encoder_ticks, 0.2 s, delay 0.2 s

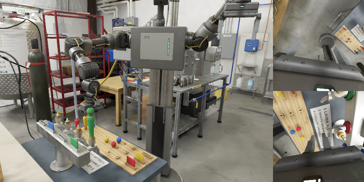R joints 84 29 -113 89 -65 -5 -94, 531 -247 217, 0 0 -100, 90 -43 1, 24. L joints -29 147 38 89 -84 47 125, 493 397 671, 0 0 -100, 0 -100 0, 110. Torso joints 916. Base. Camera 1350 267 655, -92 -30 -26, -31 95 1
3008,2379,765,3064,1314,1992,977,24,1721,3718,2482,3063,1093,2586,3472,110,916,0,0,2048

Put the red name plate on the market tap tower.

2943,2203,758,2945,1338,1977,1043,24,1721,3717,2483,3064,1094,2585,3474,110,916,0,0,2048
